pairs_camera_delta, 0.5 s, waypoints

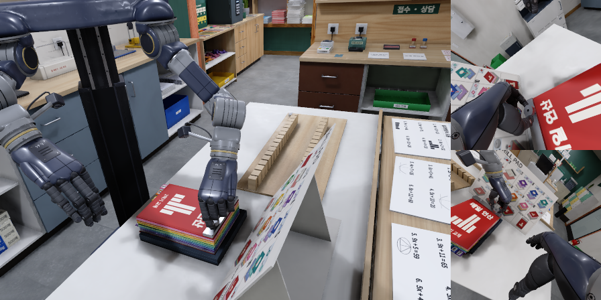R -281 103 597, 6 88 48, 90 15 -40, 96, tips 15 -12 123, 21 106 124, 4 106 125, -13 107 122, -28 104 102. L -24 154 708, 7 87 48, 28 -48 83, 9, tips 14 -31 123, 15 -65 125, 7 -45 63, -10 -42 56, -22 -42 51. Base. Camera 562, -6 -87 -48

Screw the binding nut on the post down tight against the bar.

R: position x=-1 y=-1 z=+0 rotation rx=+0.3 ry=+0.4 rz=+0.5 thumb thumb_x=+0 thumb_y=+0 thumb_z=+0 | L: position x=-1 y=+0 z=+0 rotation rx=+0.2 ry=+12.7 rz=+7.6 grip=-9 thumb thumb_x=+2 thumb_y=-16 thumb_z=-5 index index_x=+3 index_y=+20 index_z=-7 middle middle_x=+0 middle_y=+0 middle_z=+0 ring ring_x=+0 ring_y=-1 ring_z=+0 little little_x=+1 little_y=+1 little_z=+1 | base forward=+0 left=+0 turn_left=+0.0
